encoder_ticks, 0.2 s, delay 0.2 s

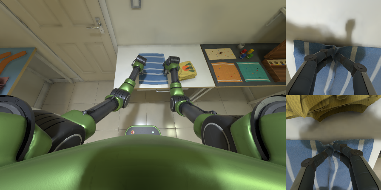R joints 1 26 70 6 -58 170, 692 -227 812, -2 0 -100, -99 -12 2, 0, tips 0 -10 146, 12 7 147, -12 6 147. L joints -21 34 57 -16 -56 -153, 693 15 811, -3 0 -100, 100 2 -3, 0, tips 0 11 145, 12 -5 146, -12 -7 146. Torso joints 619. Base. Head 0 66. Camera 95 -1 1602, 40 0 -91, 0 -100 0
2065,2345,2842,2121,1394,3982,0,0,-10,146,12,7,147,-12,6,147,1812,2433,2698,1861,1415,308,0,0,11,145,12,-5,146,-12,-7,146,619,0,0,2048,2047,2799

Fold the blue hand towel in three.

2065,2347,2910,2121,1323,3984,0,0,19,129,12,-15,135,-12,-17,135,1812,2426,2780,1872,1345,285,0,0,-16,130,12,16,135,-12,14,135,619,0,0,2048,2047,2799
